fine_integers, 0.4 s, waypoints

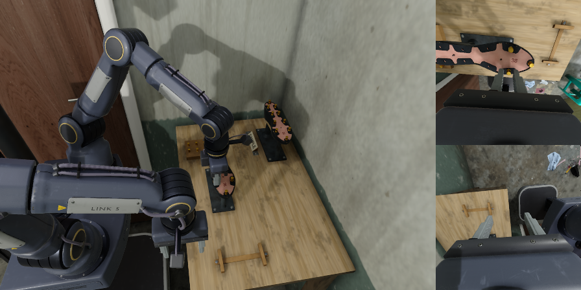R 356 -258 230, 0 0 -100, -100 0 0, 70. L 471 -21 177, 0 0 -100, 0 -100 0, 20. Base. Camera 379 -559 869, 12 70 -71, 99 -16 1
35611,-25797,23036,22203,-22192,27,6975,47050,-2064,17743,31409,30,23,2039,0,0,0

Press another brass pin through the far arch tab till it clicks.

35595,-25770,23024,22198,-22203,15,6975,47691,1884,19743,31396,-95,-16,2039,-20,-11,-2
